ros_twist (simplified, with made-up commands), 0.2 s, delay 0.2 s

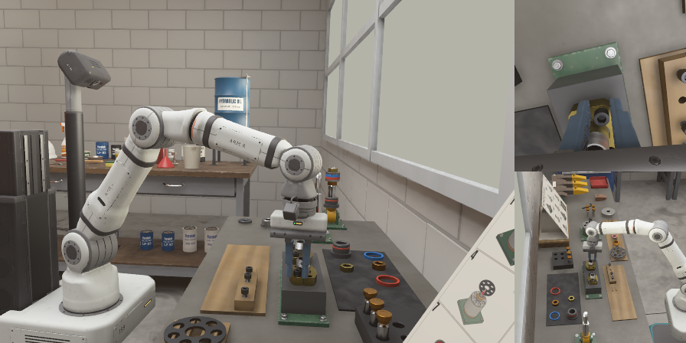R 635 -167 92, 0 0 -100, -100 4 0, 21. Base. Camera 679 -957 397, -16 98 -13, 99 17 2

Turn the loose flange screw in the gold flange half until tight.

twist: {linear: {x: 0.000, y: -0.001, z: 0.002}, angular: {x: 0.00, y: 0.00, z: -0.32}}
gripper: {position: 0.012}
cmd_vel: {linear: {x: 0.000, y: 0.000}, angular: {z: 0.00}}
